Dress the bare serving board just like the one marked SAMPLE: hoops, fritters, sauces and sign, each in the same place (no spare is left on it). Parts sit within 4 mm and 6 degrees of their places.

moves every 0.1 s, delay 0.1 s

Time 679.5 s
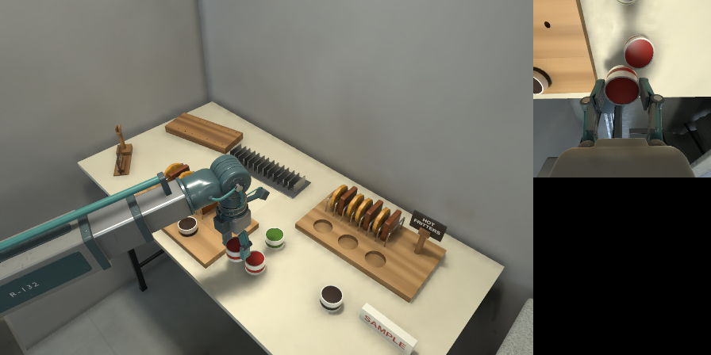C540 R482688411501600500572500431052e460635399

R440497553
R440497552
R439497553
R439497553
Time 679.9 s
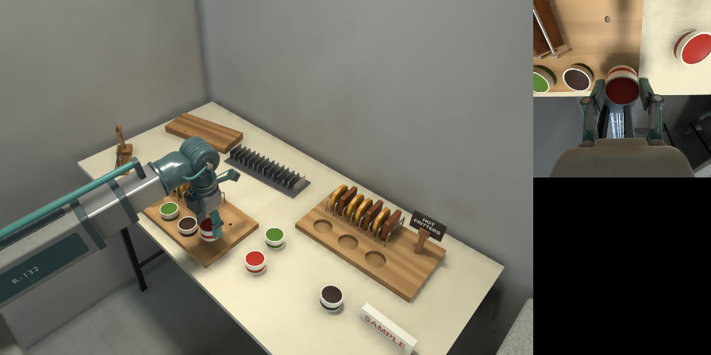C540 R463688427501600500572499431052e444634412

R439497553
R440498552
R440498552
R440498552
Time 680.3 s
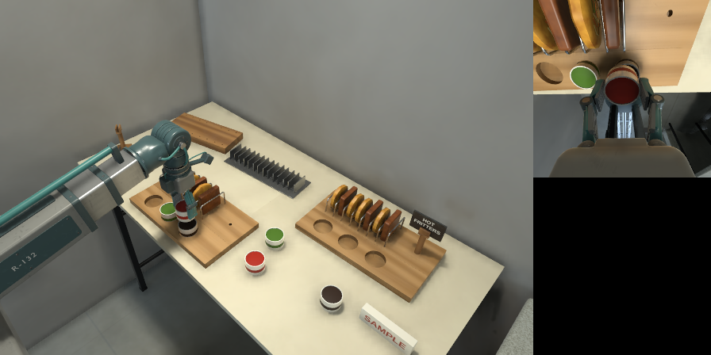C540 R445687443501600500572499431052e428634425

R440500552
R443507550
R449516545
R462523533
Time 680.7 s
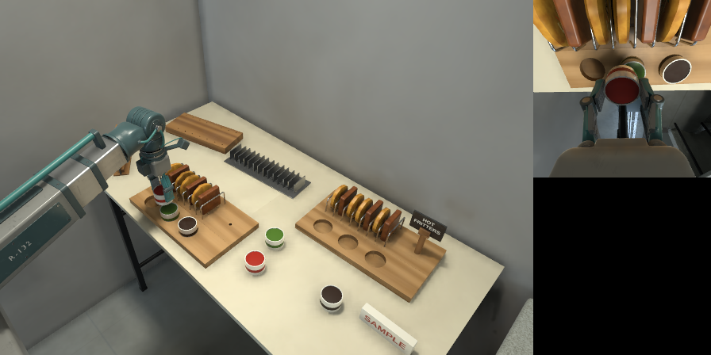C540 R427687459501600500572499431052e414634438

R477525521
R489519510
hold
hold
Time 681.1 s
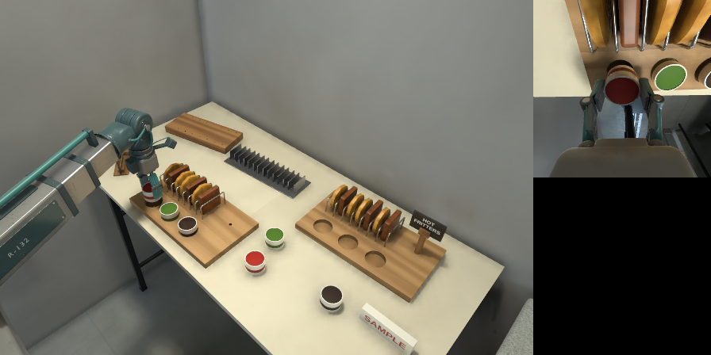C540 R418694468500600500572500431052e406640446

hold
hold
R499505499
R499510499
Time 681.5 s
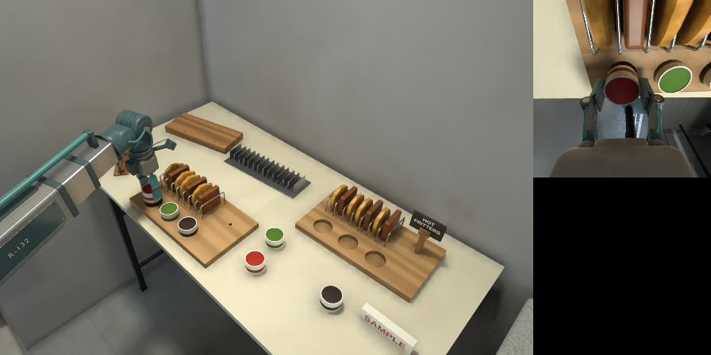C540 R417695468500600500572500431052e406640446

R499513499
R500513499
R500513499
R500513500
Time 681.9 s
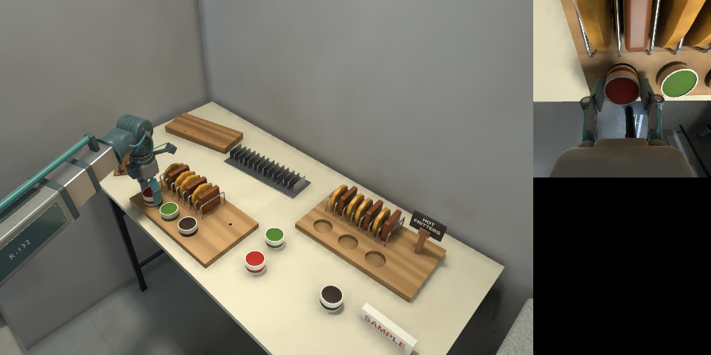C540 R417699468500600500572500431052e406643445

R500510500
hold
hold
hold
R500502500500500500510
